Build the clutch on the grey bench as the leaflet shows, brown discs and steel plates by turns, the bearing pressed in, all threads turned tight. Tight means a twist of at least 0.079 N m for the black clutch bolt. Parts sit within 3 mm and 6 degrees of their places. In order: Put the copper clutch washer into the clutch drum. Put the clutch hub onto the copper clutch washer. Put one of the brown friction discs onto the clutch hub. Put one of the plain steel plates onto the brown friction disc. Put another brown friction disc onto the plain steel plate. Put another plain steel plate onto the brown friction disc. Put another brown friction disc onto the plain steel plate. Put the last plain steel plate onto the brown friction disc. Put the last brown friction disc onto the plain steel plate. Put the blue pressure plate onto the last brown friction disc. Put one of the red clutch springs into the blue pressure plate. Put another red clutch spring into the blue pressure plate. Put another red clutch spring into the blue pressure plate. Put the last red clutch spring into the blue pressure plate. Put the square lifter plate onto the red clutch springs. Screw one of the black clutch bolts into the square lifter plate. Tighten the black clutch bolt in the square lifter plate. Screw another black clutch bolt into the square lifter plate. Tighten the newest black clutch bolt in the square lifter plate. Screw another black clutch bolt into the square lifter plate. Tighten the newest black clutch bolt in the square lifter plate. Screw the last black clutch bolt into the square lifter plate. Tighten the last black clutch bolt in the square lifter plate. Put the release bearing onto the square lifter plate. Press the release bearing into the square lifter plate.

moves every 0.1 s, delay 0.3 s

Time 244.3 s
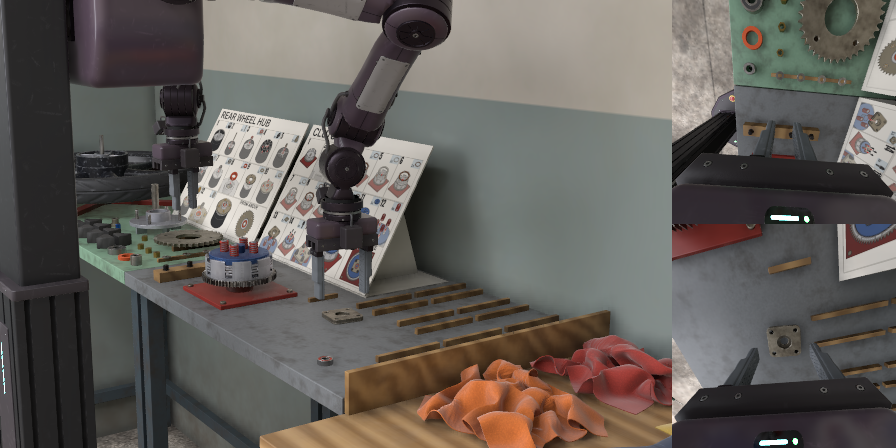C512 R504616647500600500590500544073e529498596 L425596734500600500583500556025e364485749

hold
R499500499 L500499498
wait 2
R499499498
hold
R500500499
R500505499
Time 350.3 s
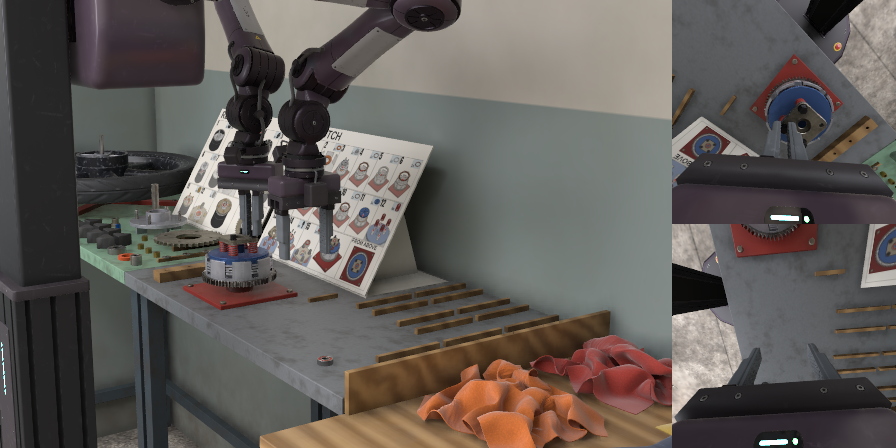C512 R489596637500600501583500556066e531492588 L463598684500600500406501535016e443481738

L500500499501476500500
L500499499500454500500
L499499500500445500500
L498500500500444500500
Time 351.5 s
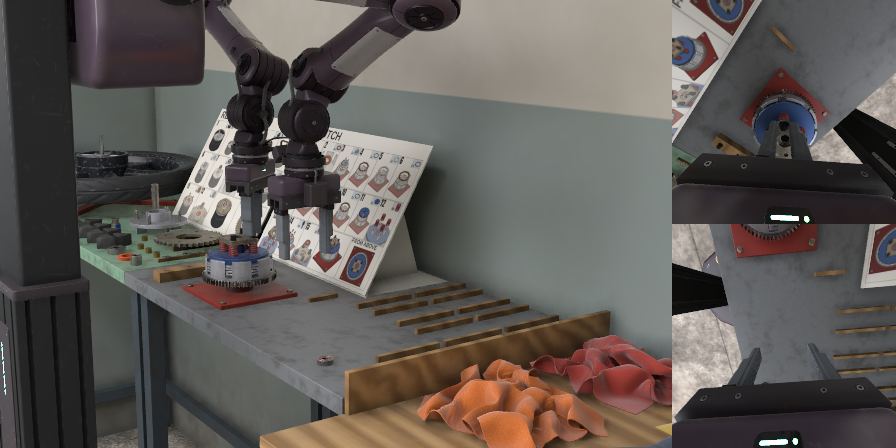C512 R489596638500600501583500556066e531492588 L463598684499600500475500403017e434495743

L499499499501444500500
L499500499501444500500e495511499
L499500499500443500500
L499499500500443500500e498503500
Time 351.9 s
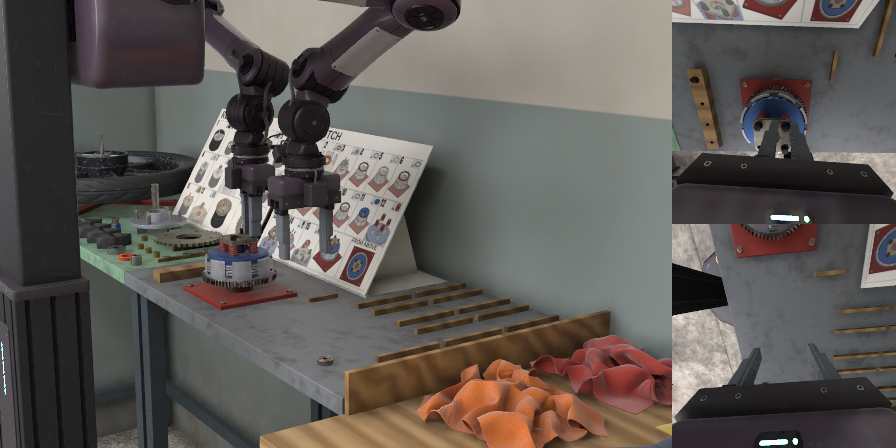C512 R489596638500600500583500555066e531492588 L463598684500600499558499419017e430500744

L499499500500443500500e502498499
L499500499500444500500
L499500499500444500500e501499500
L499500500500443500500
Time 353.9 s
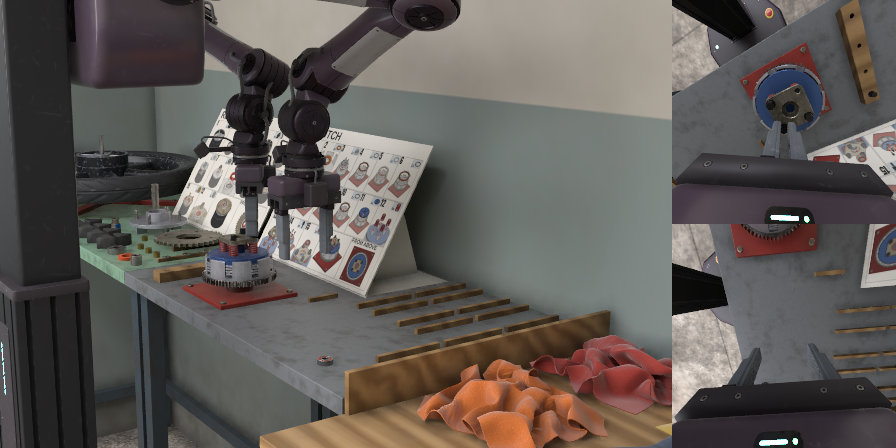C512 R489596637500600501583500555066e531492588 L463598684500600500509500600009e427506744

L499500499500557500500e508489499
L498500499500557500500
L498500499500557500500e509486499
L498500499500557500500
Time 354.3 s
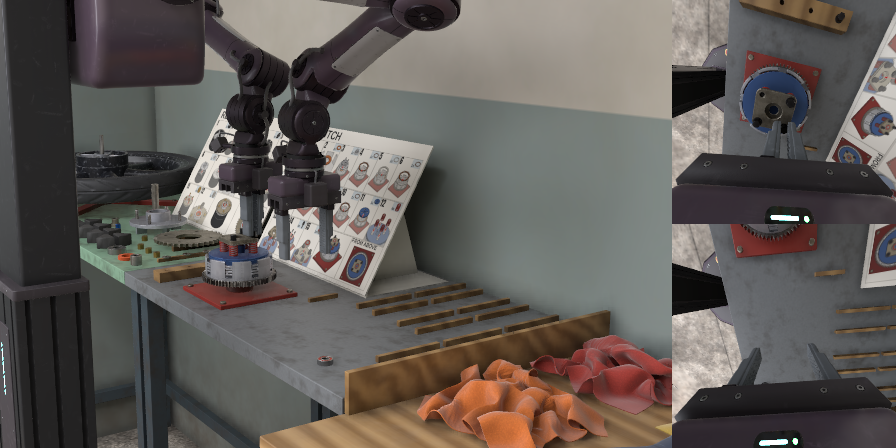C512 R489596638500600500583500556066e531492588 L463598684500600500582500558009e430501744

L497500499500557500500
L497500499500557500500e509486497
L497500499500557500500
L496500499500556500500
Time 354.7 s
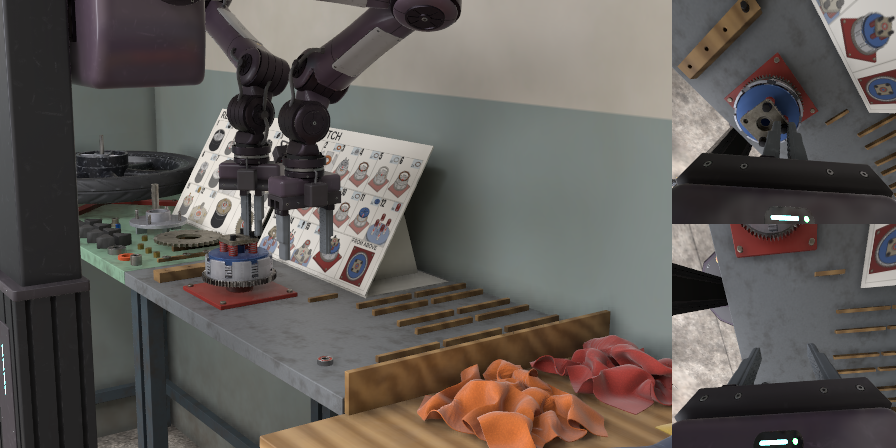C512 R489596638500600500583500556066e531492588 L463598684500600500597500474009e434495743

L496500500500556500500e510484495
L496500500500557500500e511483493
L496500500500557501500e506492496
L496500500500557501500e503497497
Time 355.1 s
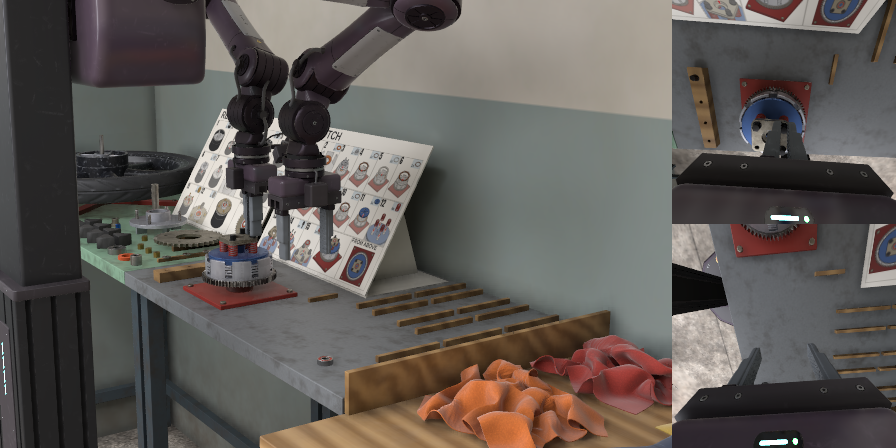C512 R489596637500600500583500555066e531492588 L464598684501600500543500410009e438489742

L496500501500557500500e501498498
L496500501500557500500e500499500
L496500501501557500500e499502501
L497501502501557500500e500500501
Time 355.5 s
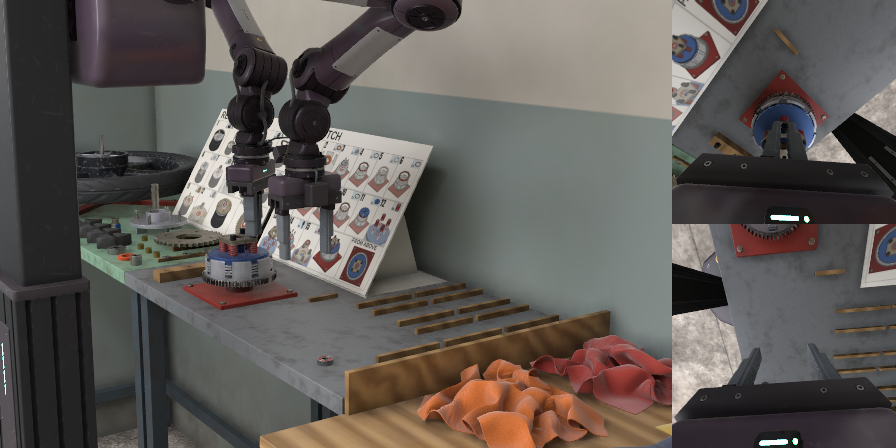C512 R489596637500600501583500555066e531492588 L464598684501600499458500409009e441484740

L497501502501557501500e500502501
L497501502501556501500
L497500502500553500510
L497500502500533500508
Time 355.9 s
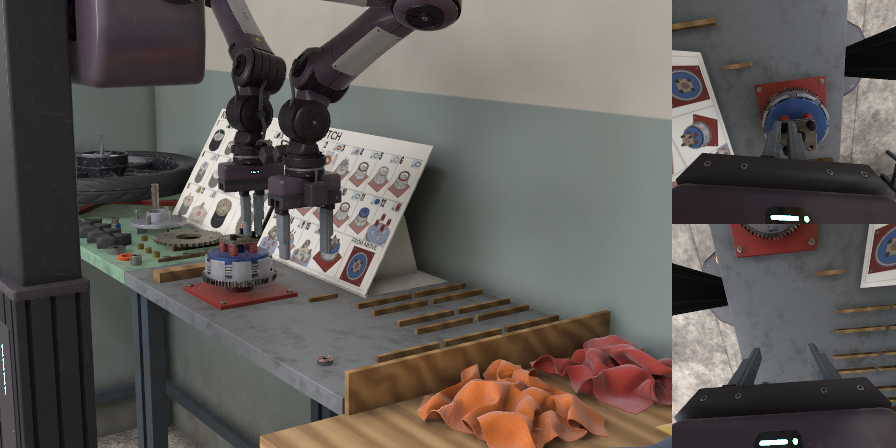C512 R489596637500600501583500555066e531492588 L463598684501600499403500474009e441484740

hold
hold
L500500500501496500500
L500500499501476500500
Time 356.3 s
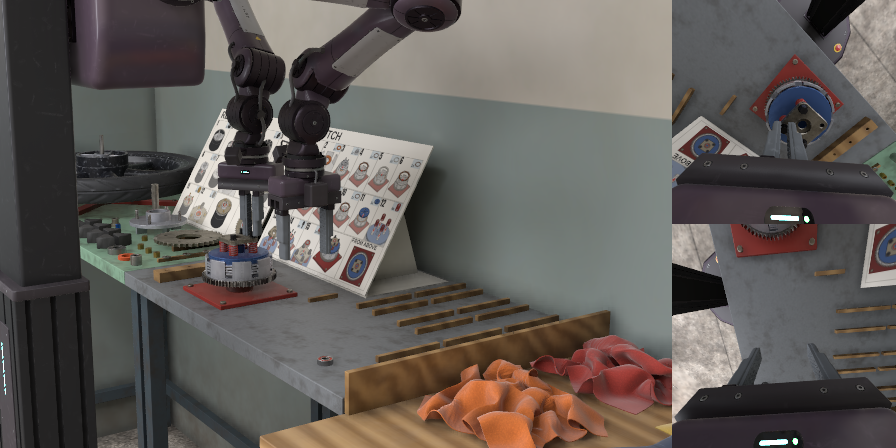C512 R489596637500600501583500556066e531492588 L463598684500600499406500535016e443481739

L499499499500454500500
L499499500500445500500
L499500500500443500500
L499500500500443500500
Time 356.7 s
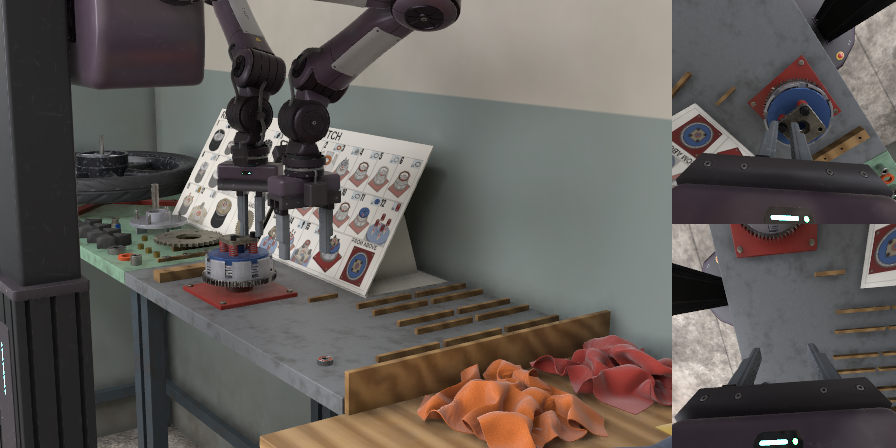C512 R489596638500600501583500556066e531492588 L463598684500600500400500510017e442483739

L499499500500443500500
L499499500500443500500e492512502
L499500499500444500500
L500500499500444500500
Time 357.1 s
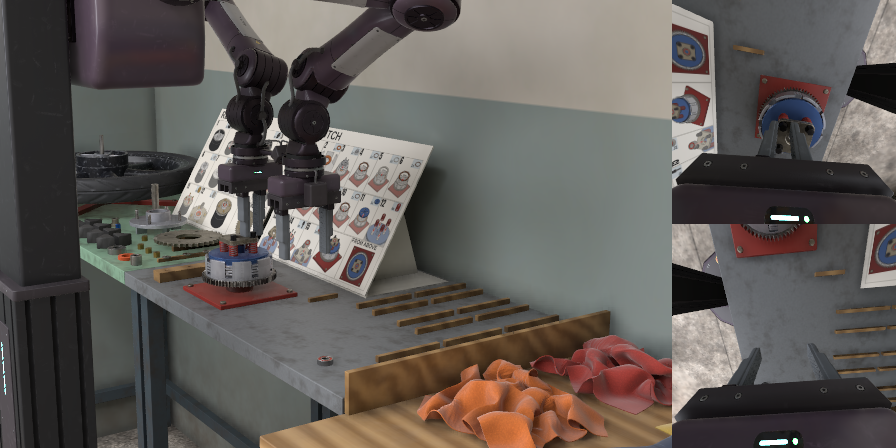C512 R489596638500600501583500556066e531492588 L463598684500600500429499430017e437490742

L499500499500443500500
L499500500501443500500
L499500500501443500500
L499499499500443500500e494509500
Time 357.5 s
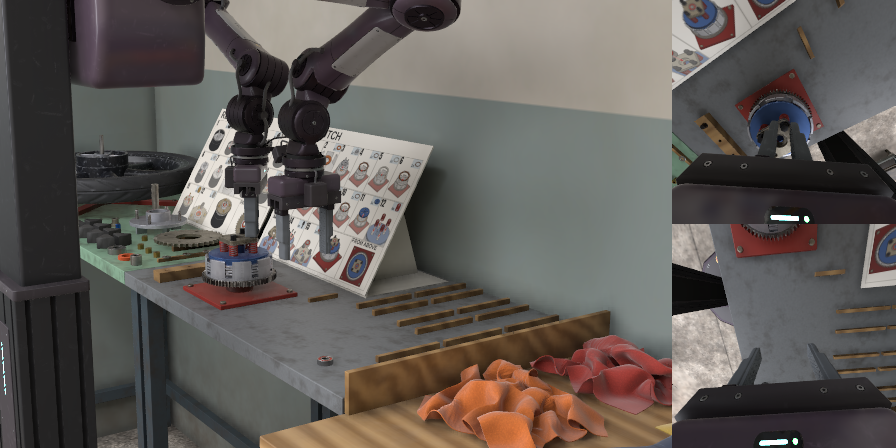C512 R489596637500600501583500555066e531492588 L463598684500600499508499400017e433496744

L499499500500444500500
L499500500500444500500
L499500499500443500500e496508500
L499499499500443500500e502499500
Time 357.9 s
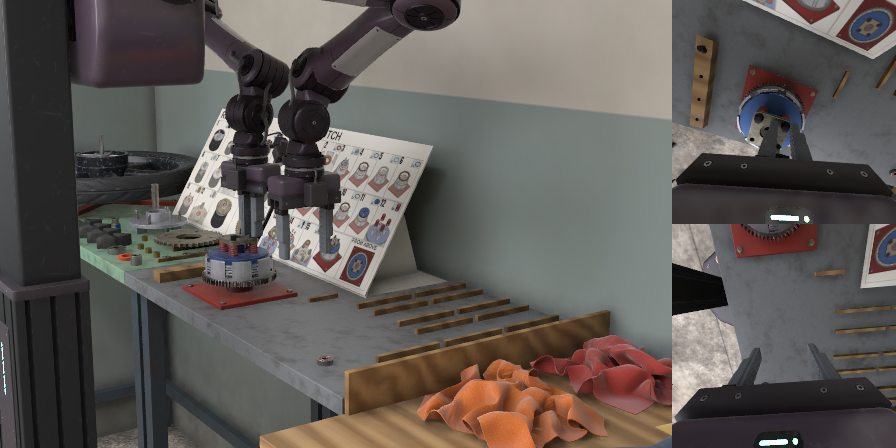C512 R489596638500600500583500555066e531492588 L463598684500600500581500442017e429502744

L499499499500443500500
L500499499500443500500e502497500
L499500500500444501500
L499500500500444500500e500500500
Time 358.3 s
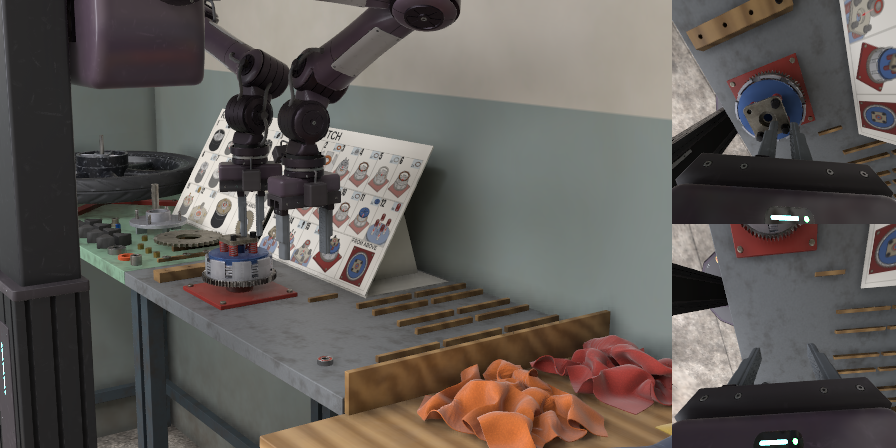C512 R489596638500600500583500556066e531492588 L463598684500600500597500525017e428504744

L498500499500443500500e501498500
L499499499500443500500
L500499499500447500483
L499500500500467500500
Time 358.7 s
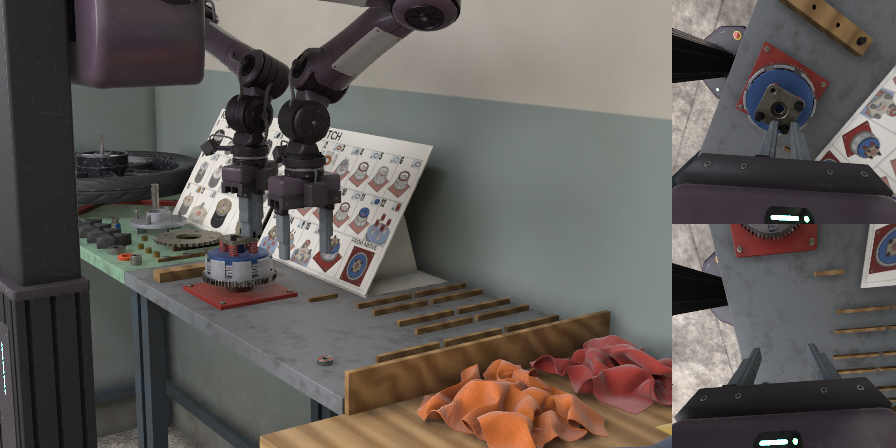C512 R489596638500600500583500555066e531492588 L463599684500600500543500590017e428505744

hold
L499499500500499500500
L499499500
hold
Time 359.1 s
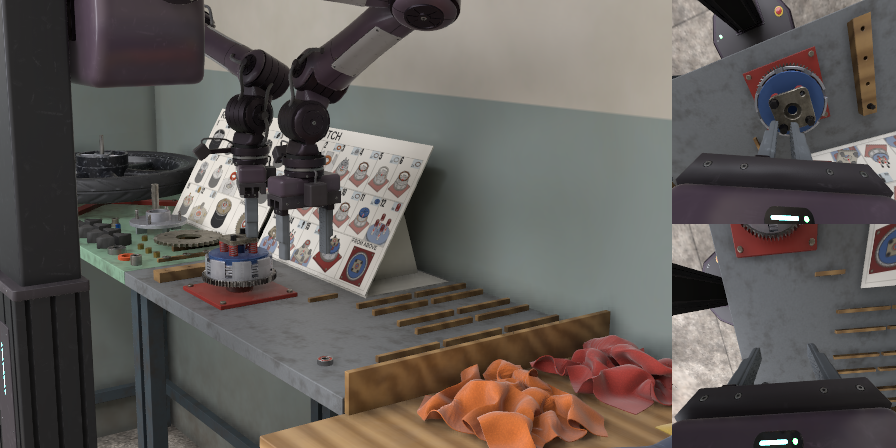C512 R489596638500600500583500556066e531492588 L463599684500600500483500599017e426507744

L499499500500504500500e503496501
L499499500500523500500e506492501
L499499500500544500500
L499499500500553500500
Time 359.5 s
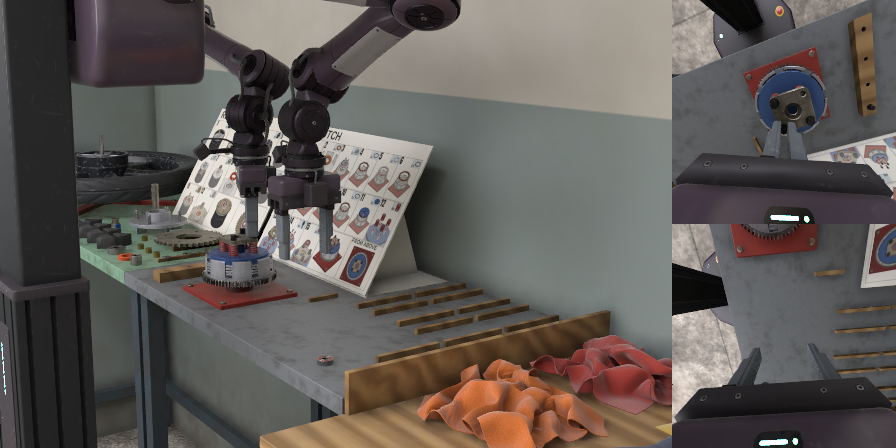C512 R489596637500600501583500556066e531492588 L463599684500600500484500599009e426507744

L499499500500554500500e508487500
L499499499500554500500
L499499499500554500500
L498499499500555500500
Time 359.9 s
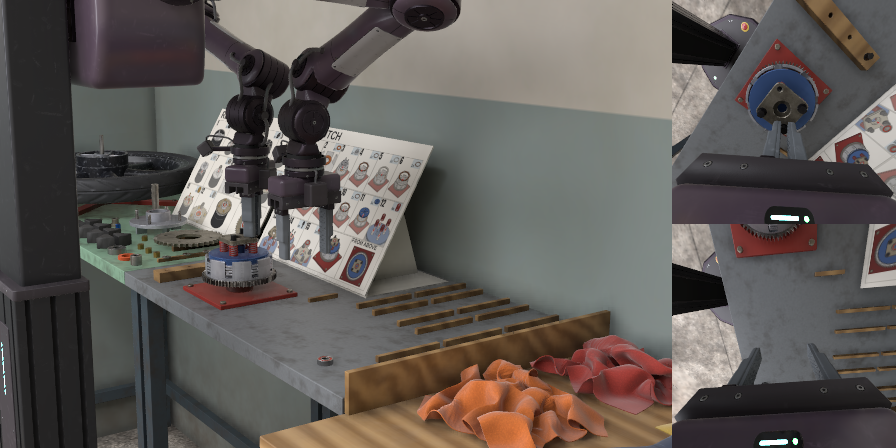C512 R489596638500600501583500555066e531492588 L463599684500600500547500588009e428504744

L498499499500555500500e509486499
L498499499500554500500
L498499499500555500500
L497500499500555500500e508487498
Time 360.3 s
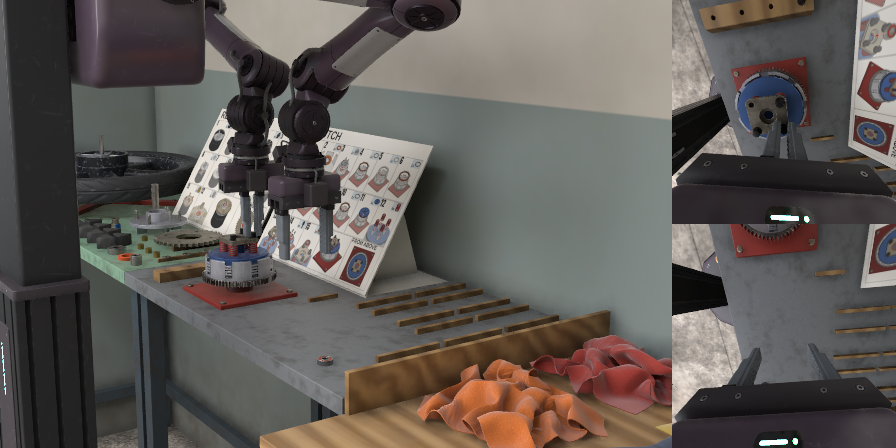C512 R489596638500600500583500555066e531492588 L463599684500600500597500524009e431499744

L497500499500554500500
L497500499500554500500
L496500499500555500500e510485495
L496500500500555500500e511482494
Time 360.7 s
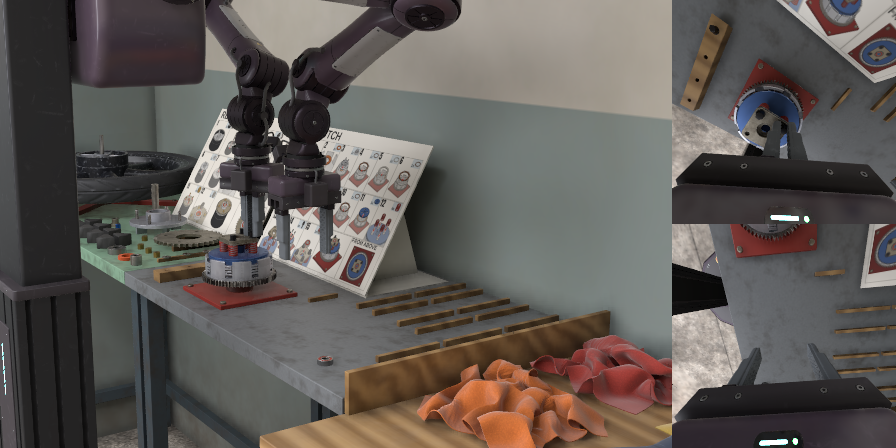C512 R489596638500600501583500555066e531492588 L463599684500600500583500444009e436493743

L496500500500554501500e510485495
L496500500500554501500e503496498
L496500500500555501500e502498499
L496500501500555501500e500500501
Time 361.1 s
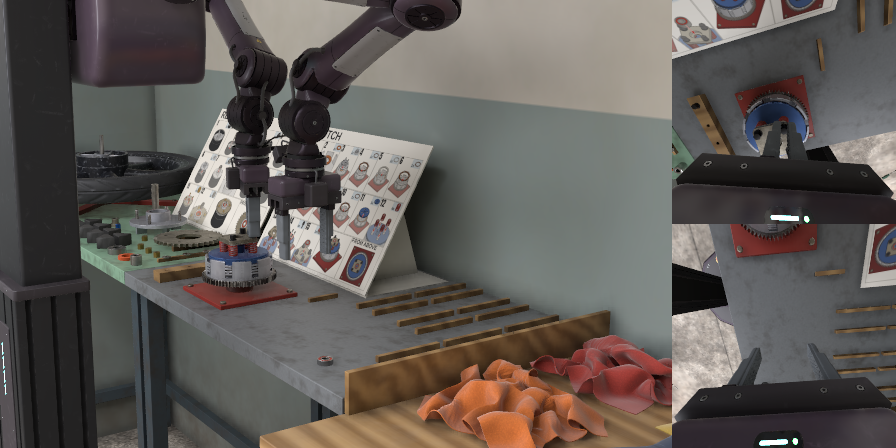C512 R489596637500600501583500555066e531492588 L464599684501600500514499401009e440486741

L496500501500553500500
L496500501501543500500e498504501
L496500502501532501500e497505503
L497500502500528501500
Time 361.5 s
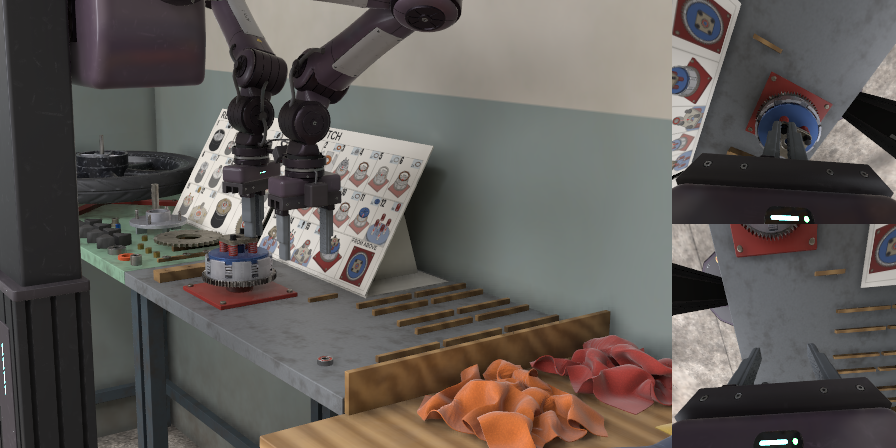C512 R489596637500600501583500556066e531492588 L464599684500600499436500423009e441485740

L497500502500528501500
L497500502501528500500e500500501
L497500502501527500500e498505500
L497500502501527500500
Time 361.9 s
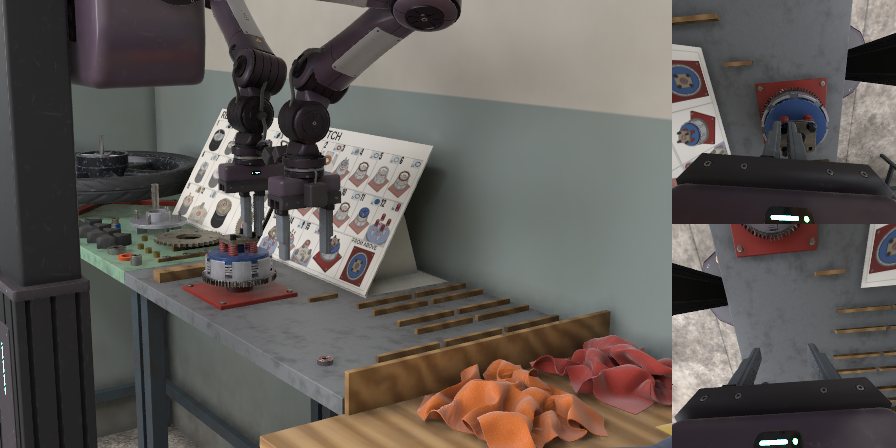C512 R489596637500600501583500556066e531492588 L463599684500600499407500464009e441485740

L498500502501526500500
L498500502500517501500
hold
L497500501501501500500
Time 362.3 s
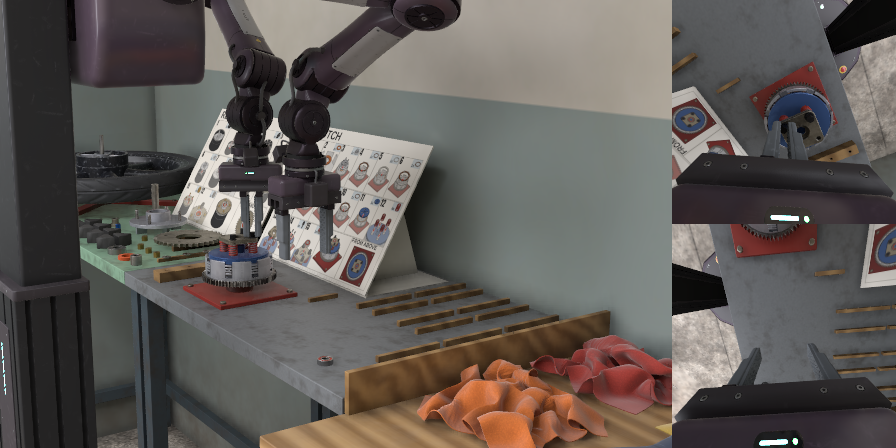C512 R489596637500600501583500555066e531492588 L463599684501600499400501504010e441484740

hold
hold
L498500501500500500510
hold
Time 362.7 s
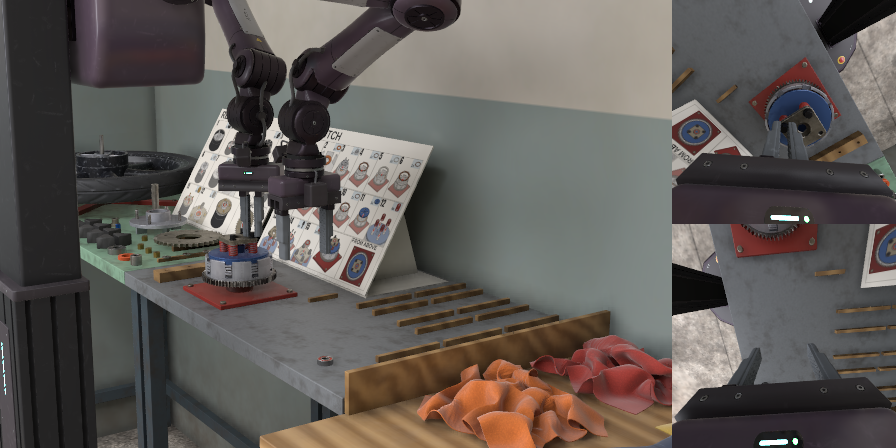C512 R489596637500600501583500556066e531492588 L463599684500600499401500514010e442483739

hold
hold
hold
hold
L499498500500500500506
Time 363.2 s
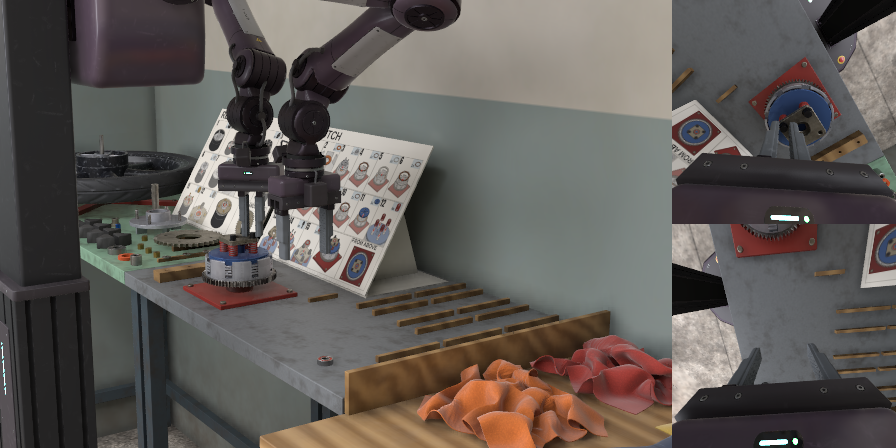C512 R489596637500600501583500556066e531492588 L463599684500600499401500514020e442483739

L498493502500498500500
L497487505500495500500
L496486514500485500500
L494488523500474500500
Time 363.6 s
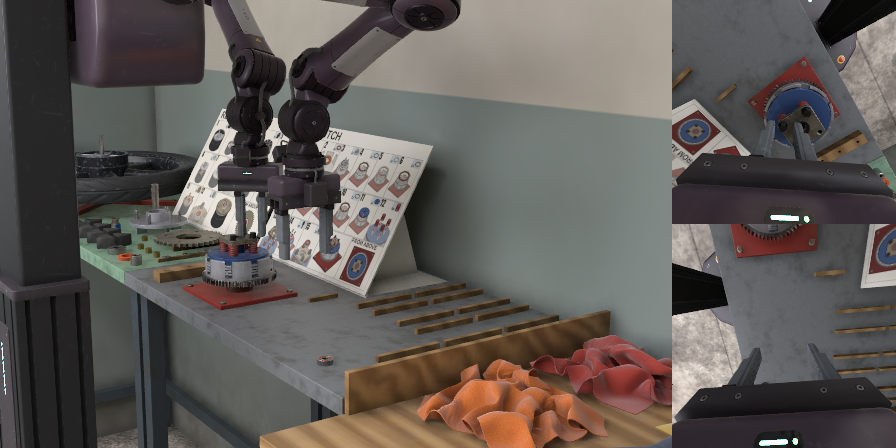C512 R489596638500600500583500556066e531492588 L463599684500600499401500514026e442483739

L492493530501464500500
L491497533501457500500e460511521
L490502532500455500500
L490506530500455500500
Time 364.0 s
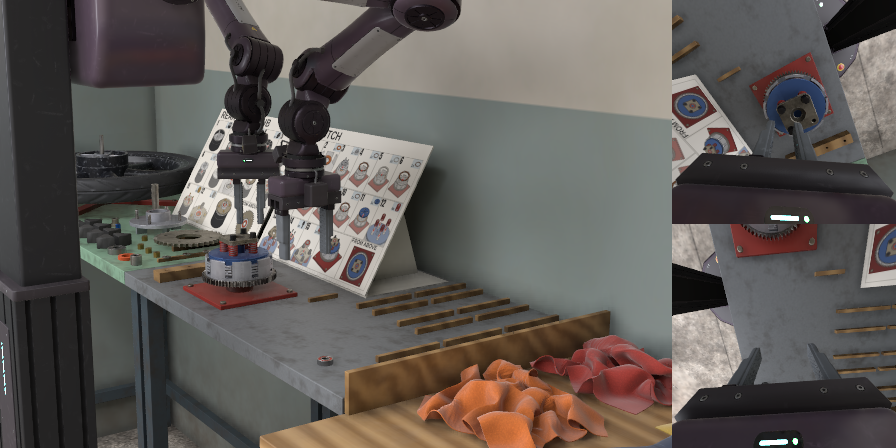C512 R489596637500600501583500555066e531492588 L461593690500600499400500491026e435480745

L492510527501455500500
L492514524501454500500
L492516523500454500500
L492517524500455500500
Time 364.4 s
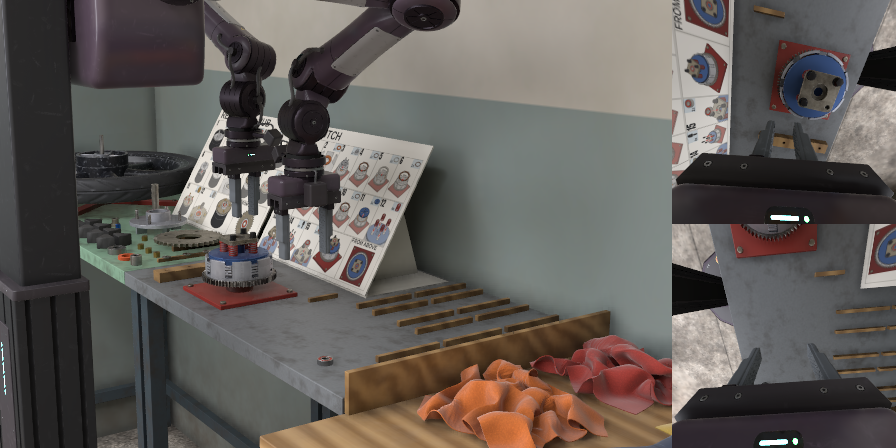C512 R489596638500600500583500556066e531492588 L458594705500600500428500431026e417484752

L491518525501455500500e482510502
L491520525501455499500e484509501
L491523525500459499500e485510500
L491525524500466500500e490511499
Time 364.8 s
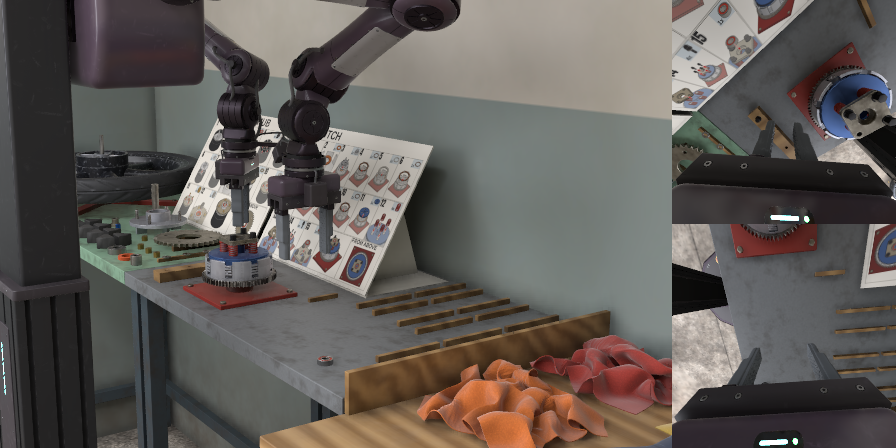C512 R489596638500600500583500556066e531492588 L454601716499600500491500400026e407489755

L494522517500480500500
L497516508
L499508502501499500500
L500501499501500500500
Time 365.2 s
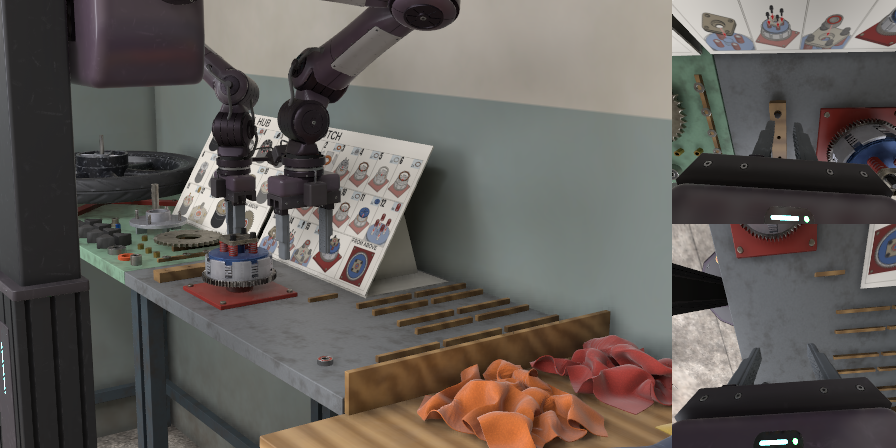C512 R489596638500600500583500555066e531492588 L450611728500600500551500414026e400494755

hold
hold
hold
hold
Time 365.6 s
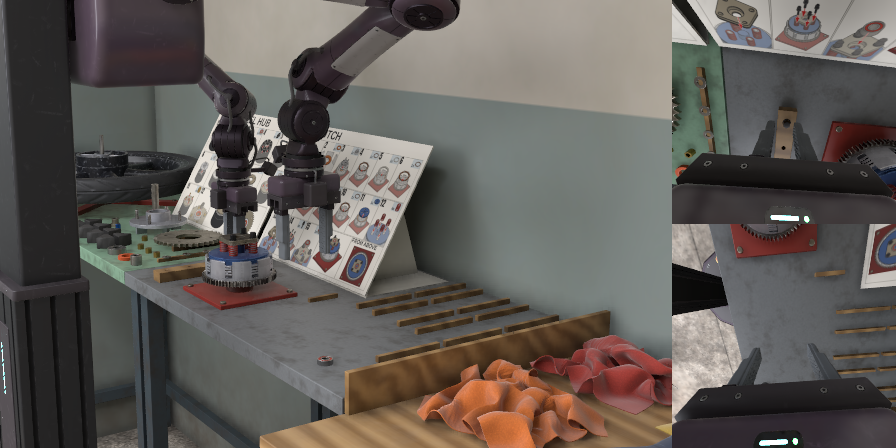C512 R489596638500600500583500555066e531492588 L450616730499600500556501417026e400496754

L500503498
L501507496
L500509496500501499500
L500508498
L499504499
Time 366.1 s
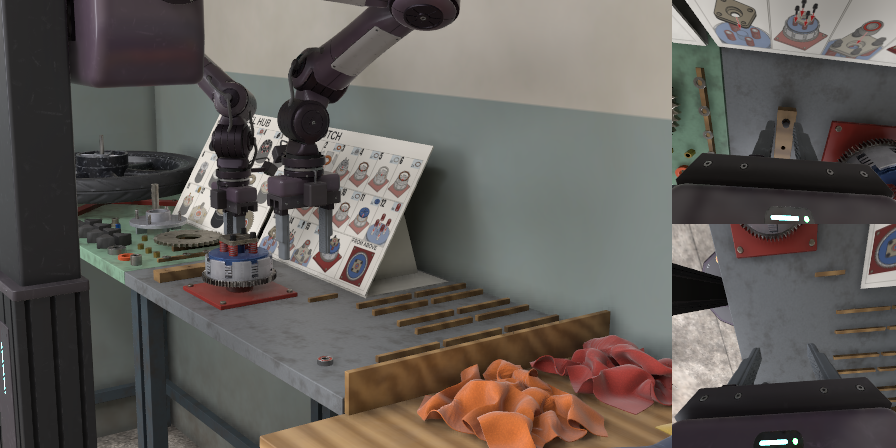C512 R489596638500600500583500556066e531492588 L450617730500600500556501417026e400496754

hold
hold
L500499499500500500474
hold
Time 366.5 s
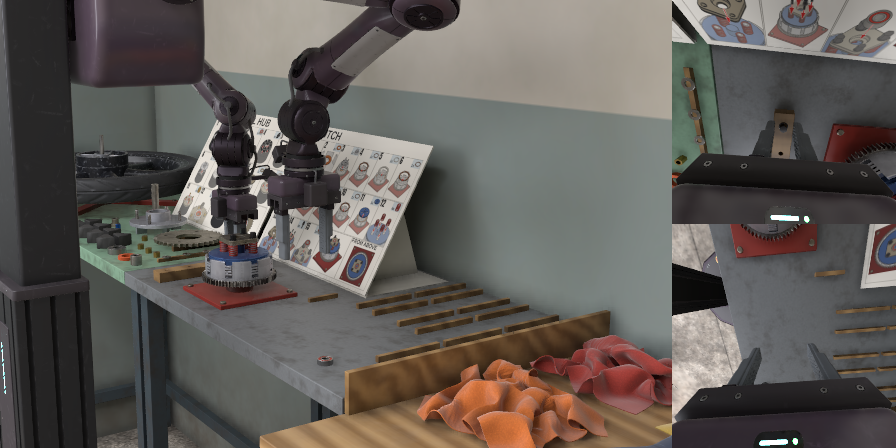C512 R489596638500600500583500556066e531492588 L450620729500600500555500417026e402498754

hold
hold
hold
hold
hold
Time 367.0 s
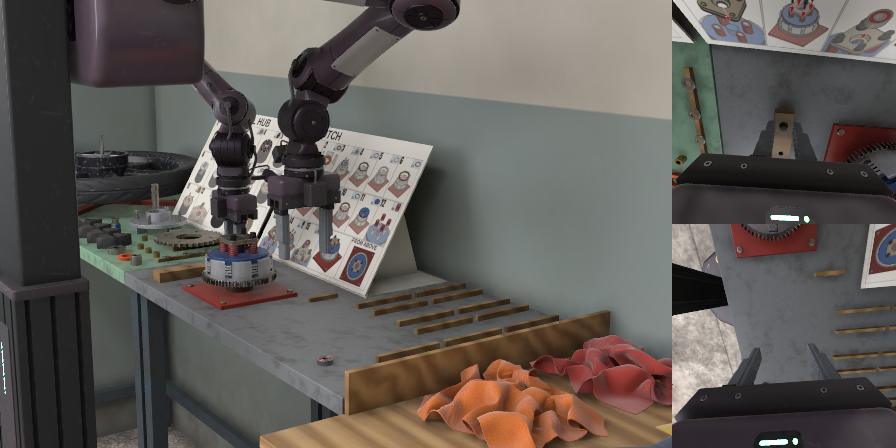C512 R489596638500600500583500556066e531492588 L450620729500600500555500417018e402498754

hold
L499490499
L499480498500498500500
L500475493500489500500
L499473485500478500500
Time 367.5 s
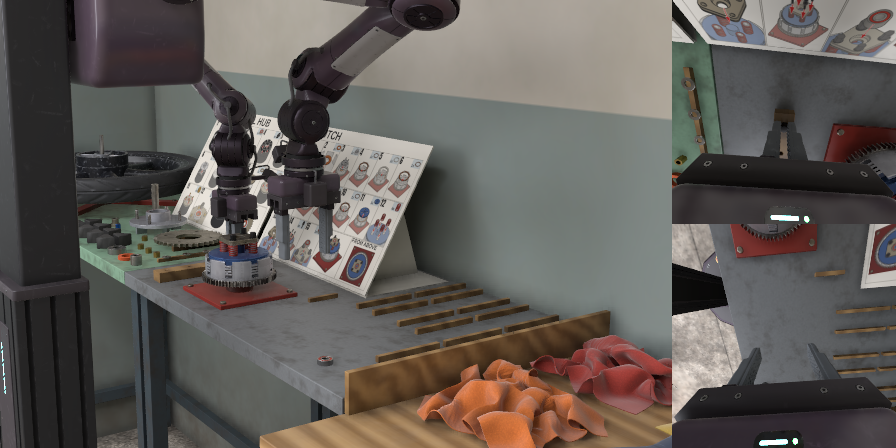C512 R489596638500600500583500556066e531492588 L450620729500600500555500417009e402498754

L498474479500465501500
L499476475500456501500e502498501
L499479475500452500500e503500500
L499480476500451500500e505502499
